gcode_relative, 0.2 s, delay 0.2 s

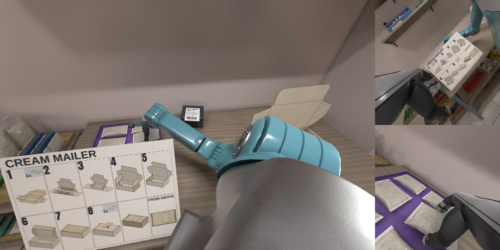R 539 -456 49, 19 17 -97, 67 -74 0, 65, tips 15 8 124, 21 87 125, 4 88 125. L 380 242 305, 6 -12 -99, -46 88 -14, 49, tips 15 -15 124, 21 -79 125, 4 -79 126. Base. Head -62 40. Camera 110 -75 568, 36 -68 -64, -88 -47 0

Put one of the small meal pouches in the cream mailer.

T1 G91 G1 X-0.4 Y-0.4 Z2.9 A0.0 B0.0 C0.0 S50.1
T2 G91 G1 X0.0 Y0.0 Z0.0 A0.0 B0.0 C0.0 S49.3
